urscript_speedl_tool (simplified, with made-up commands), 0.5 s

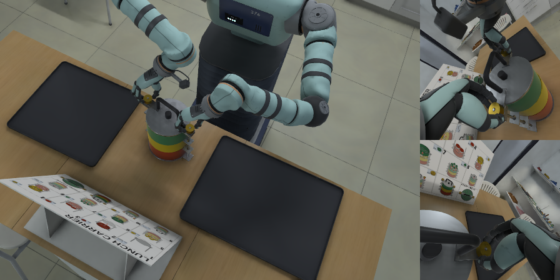R -110 937 671, 0 100 0, -98 0 -22, 23, tips 11 22 104, 21 58 106, 5 58 105. L 19 936 572, 0 100 0, 99 0 12, 23, tips 16 -22 104, 20 -57 105, 5 -58 106. Base. Camera 1125, 7 87 49, 100 -8 0

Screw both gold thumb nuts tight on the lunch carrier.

right: speedl(in_tool([-0.002, 0.001, 0.001, 0.00, 0.00, -1.68]), a=5)
right: rq_move(177)
right: set_thumb([0.000, -0.002, 0.000])
right: set_index([0.000, 0.000, 0.000])
right: set_middle([0.000, -0.003, 0.000])
left: speedl(in_tool([0.001, 0.001, 0.000, 0.00, 0.00, -1.23]), a=5)
left: rq_move(175)
left: set_thumb([-0.001, 0.004, 0.000])
left: set_index([0.001, -0.004, 0.001])
left: set_middle([0.000, -0.002, 0.000])
set_base([0.000, 0.000, 0.000])
